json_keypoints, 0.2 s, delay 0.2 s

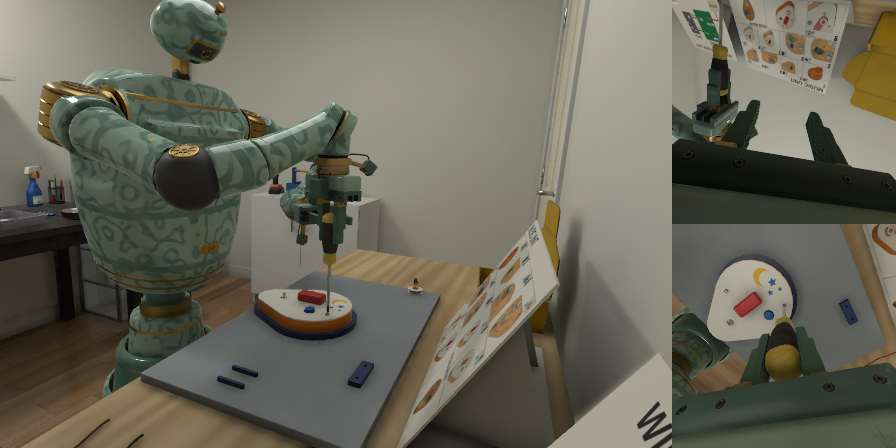R 480 -23 978, 1 1 -100, 93 -36 1, 29. L 406 171 968, 87 -49 -6, 49 87 0, 56. Base. Camera 795 -705 1150, -40 90 -19, 91 42 4
{"right": {"points": [478.4, -23.9, 1098.1, 456.9, -14.3, 977.9, 502.5, -32.1, 978.3]}, "left": {"points": [302.0, 229.3, 974.8, 425.1, 203.9, 968.2, 387.7, 137.3, 968.0]}, "base": [0.0, 0.0, 0.000]}

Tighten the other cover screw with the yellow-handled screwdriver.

{"right": {"points": [478.5, -24.5, 1092.1, 461.5, -17.7, 971.9, 498.3, -30.3, 972.3]}, "base": [0.2, 0.2, 0.000]}
